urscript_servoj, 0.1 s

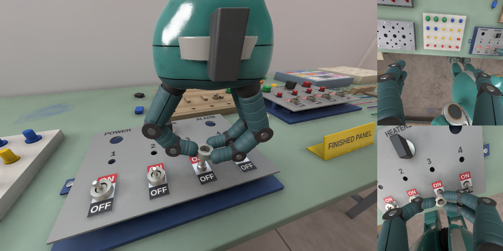R joints 81 47 -66 132 83 -96 -154, 302 -81 62, 0 -1 -100, -27 -96 1, 11, tips 0 -16 129, 12 12 131, -12 14 131. L joints 15 138 24 103 -37 99 -59, 306 315 391, 0 0 -100, 0 -100 0, 126, tips 0 75 145, 12 -74 147, -12 -74 147. Torso joints 472. Base. Head -18 33. Camera 193 -27 184, 80 -26 -55, -30 -95 0
servoj([1.4152, 0.8140, -1.1441, 2.2990, 1.4546, -1.6707, -2.6897]) # right
rq_move(232) # right
set_thumb([0.000, -0.016, 0.129]) # right
set_index([0.012, 0.012, 0.131]) # right
set_middle([-0.012, 0.014, 0.131]) # right
servoj([0.2654, 2.4033, 0.4219, 1.7988, -0.6445, 1.7275, -1.0252]) # left
rq_move(0) # left
set_thumb([0.000, 0.075, 0.145]) # left
set_index([0.012, -0.074, 0.147]) # left
set_middle([-0.012, -0.074, 0.147]) # left
set_torso([0.472])
set_base([0.000, 0.000, 0.0000])
set_head([-0.3093, 0.5767])

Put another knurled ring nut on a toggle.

servoj([1.4311, 0.7935, -1.1661, 2.2822, 1.4614, -1.6855, -2.8067]) # right
rq_move(255) # right
set_thumb([0.000, -0.013, 0.128]) # right
set_index([0.012, 0.011, 0.130]) # right
set_middle([-0.012, 0.010, 0.129]) # right
set_head([-0.3093, 0.5745])
